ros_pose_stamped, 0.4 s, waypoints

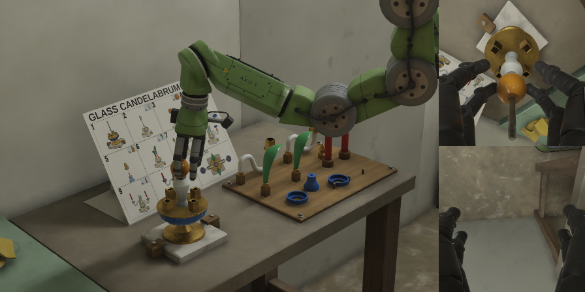R 390 -424 975, 0 0 -100, 6 100 0, 126, tips 18 -74 147, 18 74 147, -18 74 147, -18 -74 147. L 461 464 980, 10 9 -99, -64 77 1, 55, tips 18 36 147, 18 -35 146, -18 -26 149, -18 26 148. Base. Camera -709 1431 1692, 68 -62 -40, -68 -73 -3
right_pose: {position: {x: 0.3896, y: -0.4237, z: 0.9751}, orientation: {x: -0.028, y: -1.000, z: -0.002, w: 0.001}}
right_gripper: {position: 0.1261}
right_thumb: {thumb_x: 0.0184, thumb_y: -0.0738, thumb_z: 0.1467}
right_index: {index_x: 0.0184, index_y: 0.0737, index_z: 0.1467}
right_middle: {middle_x: -0.0184, middle_y: 0.0737, middle_z: 0.1467}
right_ring: {ring_x: -0.0184, ring_y: -0.0737, ring_z: 0.1467}
left_pose: {position: {x: 0.4610, y: 0.4645, z: 0.9797}, orientation: {x: -0.336, y: 0.939, z: 0.027, w: 0.066}}
left_gripper: {position: 0.0550}
left_thumb: {thumb_x: 0.0184, thumb_y: 0.0356, thumb_z: 0.1468}
left_index: {index_x: 0.0184, index_y: -0.0354, index_z: 0.1463}
left_middle: {middle_x: -0.0184, middle_y: -0.0259, middle_z: 0.1486}
left_ring: {ring_x: -0.0184, ring_y: 0.0260, ring_z: 0.1485}
base: {forward: 0.0000, left: 0.0000, turn_left: 0.000}

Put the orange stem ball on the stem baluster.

right_pose: {position: {x: 0.3897, y: -0.4237, z: 0.9750}, orientation: {x: -0.028, y: -1.000, z: -0.002, w: 0.001}}
right_index: {index_x: 0.0184, index_y: 0.0736, index_z: 0.1467}
right_middle: {middle_x: -0.0184, middle_y: 0.0736, middle_z: 0.1467}
left_pose: {position: {x: 0.4607, y: 0.4649, z: 0.9753}, orientation: {x: -0.336, y: 0.939, z: 0.027, w: 0.066}}
left_gripper: {position: 0.0549}
left_thumb: {thumb_x: 0.0184, thumb_y: 0.0358, thumb_z: 0.1468}
left_index: {index_x: 0.0184, index_y: -0.0357, index_z: 0.1463}
left_middle: {middle_x: -0.0184, middle_y: -0.0134, middle_z: 0.1456}
left_ring: {ring_x: -0.0184, ring_y: 0.0137, ring_z: 0.1457}
base: {forward: 0.0000, left: -0.0001, turn_left: 0.000}
